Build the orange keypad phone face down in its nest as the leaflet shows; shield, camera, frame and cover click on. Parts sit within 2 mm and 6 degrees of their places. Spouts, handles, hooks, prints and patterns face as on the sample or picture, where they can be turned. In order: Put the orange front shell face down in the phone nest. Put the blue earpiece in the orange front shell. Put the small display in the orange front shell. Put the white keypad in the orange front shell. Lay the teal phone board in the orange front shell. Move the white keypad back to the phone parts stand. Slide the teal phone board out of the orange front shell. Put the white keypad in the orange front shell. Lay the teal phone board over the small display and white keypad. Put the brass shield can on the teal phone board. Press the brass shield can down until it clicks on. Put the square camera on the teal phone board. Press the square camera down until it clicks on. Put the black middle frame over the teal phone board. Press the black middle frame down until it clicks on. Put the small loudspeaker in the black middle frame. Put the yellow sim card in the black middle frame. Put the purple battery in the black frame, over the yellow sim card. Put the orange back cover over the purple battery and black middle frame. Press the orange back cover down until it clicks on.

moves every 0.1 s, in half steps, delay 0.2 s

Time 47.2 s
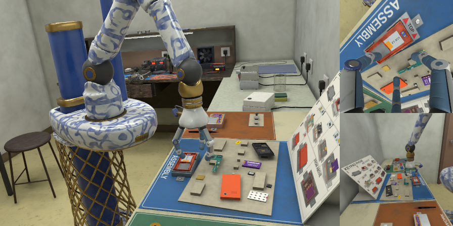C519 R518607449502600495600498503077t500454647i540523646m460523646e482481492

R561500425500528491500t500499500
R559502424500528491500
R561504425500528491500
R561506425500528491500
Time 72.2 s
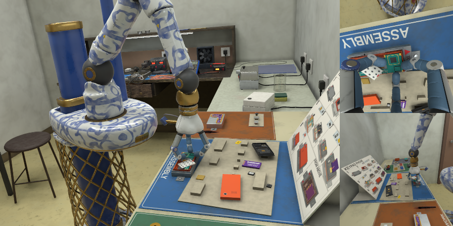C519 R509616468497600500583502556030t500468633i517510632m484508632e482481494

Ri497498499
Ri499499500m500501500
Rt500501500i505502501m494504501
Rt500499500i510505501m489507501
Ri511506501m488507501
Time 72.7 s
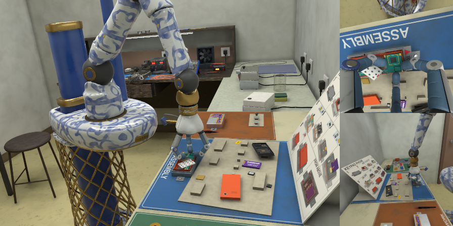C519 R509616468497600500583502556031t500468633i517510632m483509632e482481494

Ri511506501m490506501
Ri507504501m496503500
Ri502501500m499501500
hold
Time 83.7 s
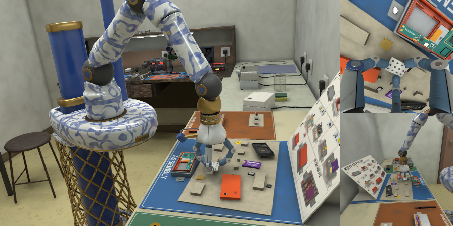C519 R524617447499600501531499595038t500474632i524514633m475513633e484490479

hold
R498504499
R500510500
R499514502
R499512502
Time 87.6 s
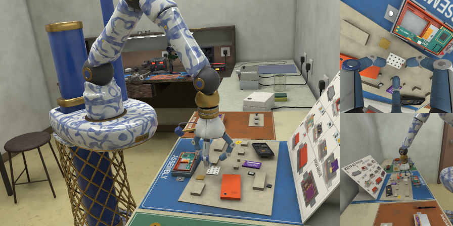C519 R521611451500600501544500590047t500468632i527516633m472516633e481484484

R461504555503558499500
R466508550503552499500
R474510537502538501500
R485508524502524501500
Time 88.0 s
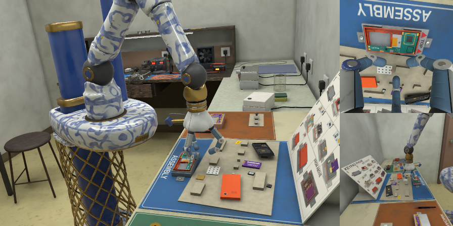C519 R513612463501600501577498564047t500468632i527516633m472516633e479480491

hold
hold
R500500500500500500500
hold
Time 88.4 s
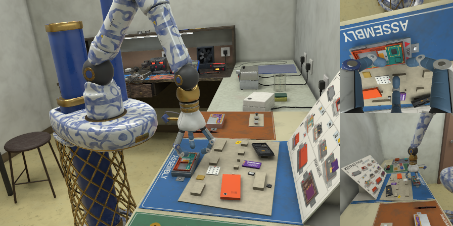C519 R511613466501600502583498555047t500468632i527516633m472516633e479479492

hold
R500504500
R500510500
R500514500
R500514500
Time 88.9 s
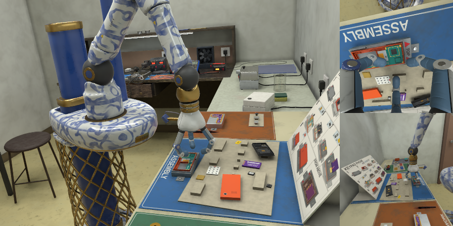C519 R511614466501600502583498555047t500468632i527516633m472516633e479480492

R500510500
R498506499
hold
R500500500
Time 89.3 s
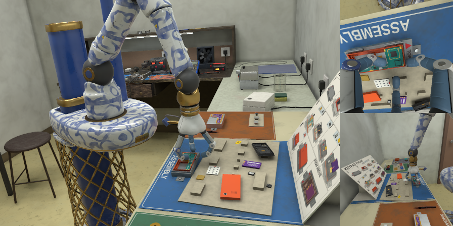C519 R511616466501600502583498556047t500468632i527516633m472516633e481481490

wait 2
R500500500t500502501i499499500m502499500
R500502500t500501500i497498499m503499499
R501502503t500501500i499499500m502499500
Ri498499499m502499499
R501500503i498499499
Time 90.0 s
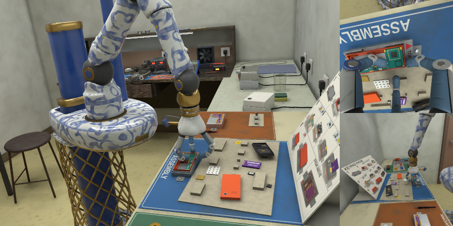C519 R511617466501600502583498556043t500470632i526515633m474515632e481481490

R501500503
R501500503
hold
R501498503t500502500i502501501m499501501
R501496503
R499494502
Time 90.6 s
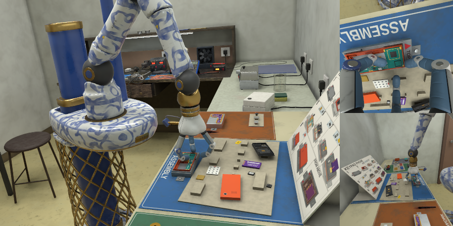C519 R512616467501600502583498556042t500469633i524514632m475514632e481481491

R499494502t500503499e501498507
R501494503e501498507
R503494503t500503499e500498504
Re498498504
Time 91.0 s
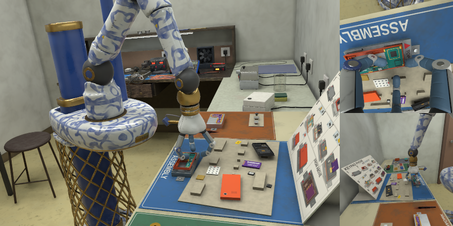C519 R512615467501600502583498556044t500469633i526515633m475515633e481480492

R502498501
hold
Rt500504498
Rt500504498
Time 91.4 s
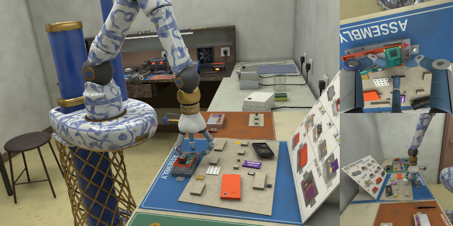C519 R512615467501600502583498556044t500469633i526515633m475515633e480480492

hold
Rt500504498
hold
Rt500504498
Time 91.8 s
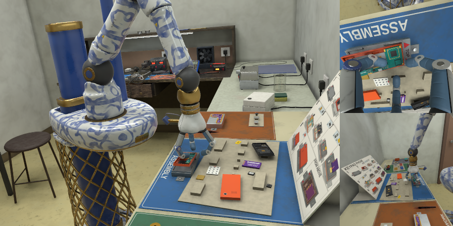C519 R512615467501600502583498556044t500470633i526515633m475515633e480480492

hold
Rt500504499
hold
hold
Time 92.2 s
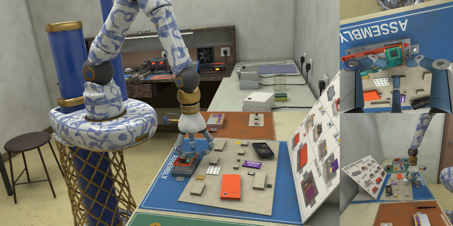C519 R512615467501600502583498556043t500470632i526515633m475515633e480480492

hold
Rt500502500
hold
R504498500t500501500
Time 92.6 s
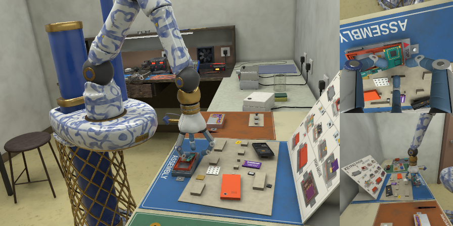C519 R512615467501600502583498556042t500471632i526515633m475515633e480480492

R506498496t500501499
R507500494
R507500494
R509500495
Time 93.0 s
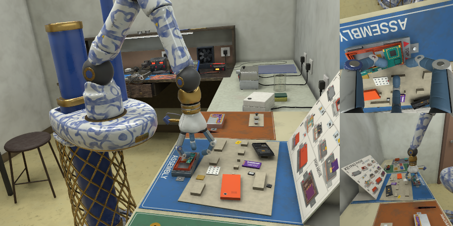C519 R513614466501600502583498556043t500471633i526515633m475515633e481481492

R508500497
R505500498
R503500499
R503500499
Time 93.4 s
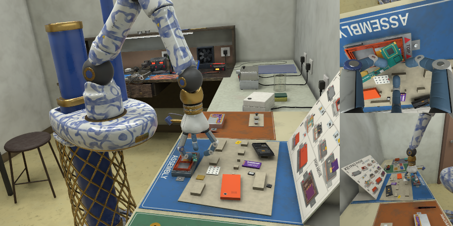C519 R514614465501600502583498556043t500471632i526515633m475515633e481481492

Rt500501500
hold
hold
R500500500503500499500
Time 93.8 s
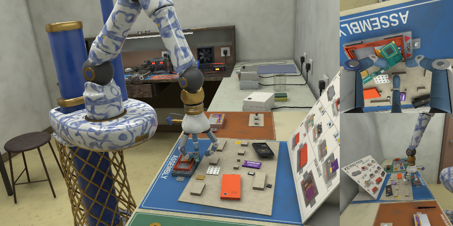C519 R515615465501600502583498556043t500471632i526515633m475515633e482481492

R500502500503500497500
R499502497503500495500t500501499
R498502499503500493500
R498502499505500494500
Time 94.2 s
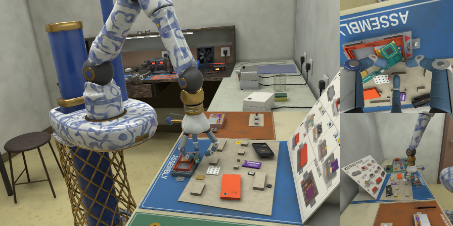C519 R515615465503600503583496556043t500471633i526515633m475515633e480481490

R499502497505502494500t500499500
R497502497
R496500498501500498500
R496500498
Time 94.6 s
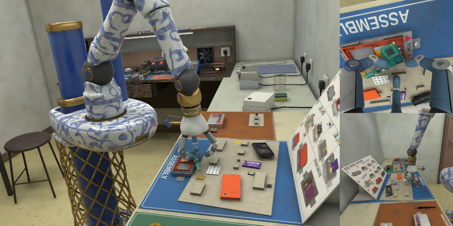C519 R514615465508600506583490555043t500471632i526515633m475515633e478481486

R495498496
R495496497
R496494498
R498490499499500502500
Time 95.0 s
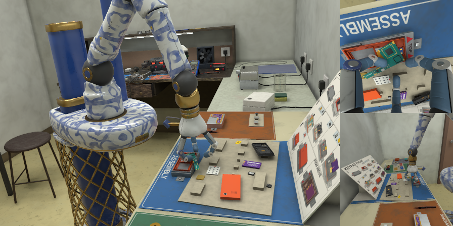C519 R514615464508599507583490555043t500470632i526515633m475515633e477481485

R500486500498500504500
R502486501496500505500
R502488501495500506500
R500490500495500506500
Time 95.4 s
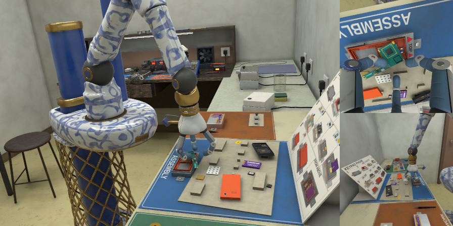C519 R513613464506600506583492555043t500470632i526515633m475515633e477480488

R500492500497500507500
hold
hold
hold
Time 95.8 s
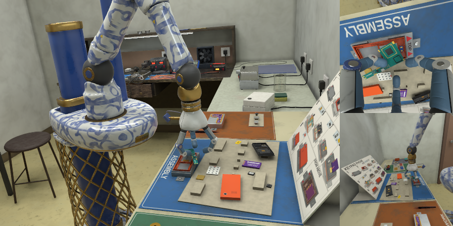C519 R513611464501600503583497555043t500470632i526515633m475515633e479479492

R501500507
R503500517501502498500
R506502529501506498500
R509502542502508496500
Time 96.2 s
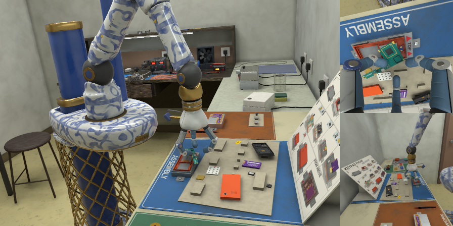C519 R514611466502600503584497555043t500470632i526515633m475515633e479479492

R511502552502508496500
R512500554502510496500
R513500557503510495500
R512502556503510495500
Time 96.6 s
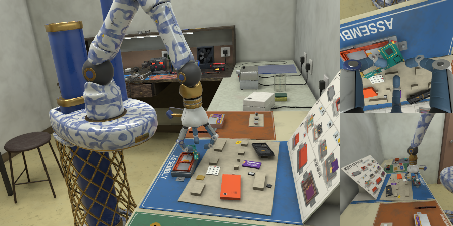C519 R516612475504600503586495550043t500470632i526515633m475515633e479478497

R512502556502510496500
R512502554503510495500
R511502552504508495500
R510502546503508497500
